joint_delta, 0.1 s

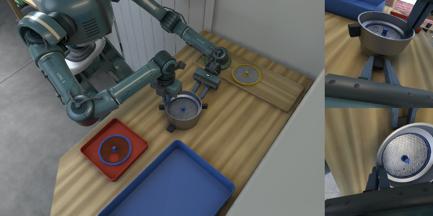R joints 74 30 -73 96 -103 100 156, 472 -119 76, -1 -1 -100, 100 -6 -1, 5. L joints 53 7 -39 46 -83 79 -84, 557 -28 24, -15 -88 -44, -99 16 1, 27. Torso joints 355. Base. Camera 773 -630 879, -31 48 -82, 88 46 -6

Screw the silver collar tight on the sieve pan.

R500495500495498498510495 L487505499529494480523515 B500500500
